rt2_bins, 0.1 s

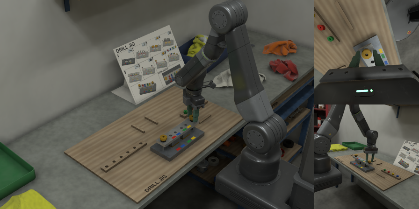R 447 -85 105, 0 0 -100, -93 37 0, 38. Base. Camera -458 1136 1163, 56 -62 -55, -74 -68 0

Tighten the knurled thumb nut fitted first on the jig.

0 128 128 128 128 128 156 166 128 128 128
